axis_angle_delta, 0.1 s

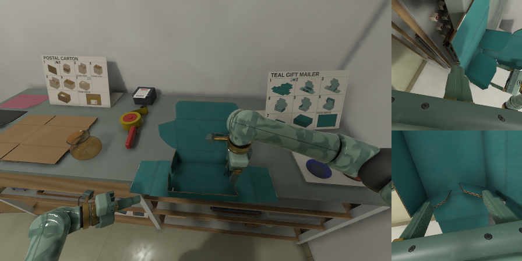R 445 -92 929, 0 1 -100, 100 4 0, 86. L 334 235 855, 54 -72 -44, 26 -35 90, 0. Base. Head 5 43. Camera 143 8 1390, 72 6 -69, 9 -100 0

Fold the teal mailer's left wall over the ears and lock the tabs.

right position: -0.4 1.0 -1.5; rotation: -0.46 0.89 -0.03 0.4; gripper: 9.4
left position: 0.1 -0.1 0.0
base: 0.0 0.0 0.0
